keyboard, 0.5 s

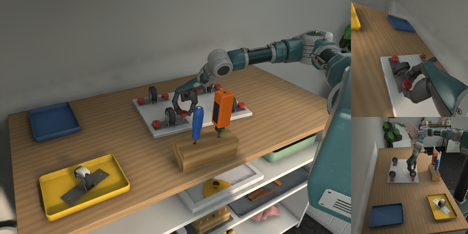R 46 501 828, -3 100 -9, -92 1 40, 22, tips 15 29 124, 24 66 125, 6 66 125, -10 43 56, -22 41 51. Base. Camera 557, 1 54 84, 100 -3 0

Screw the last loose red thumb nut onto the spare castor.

> f2 x15 thumb 1 8 -3 index -1 -2 -1 middle 0 -2 -1
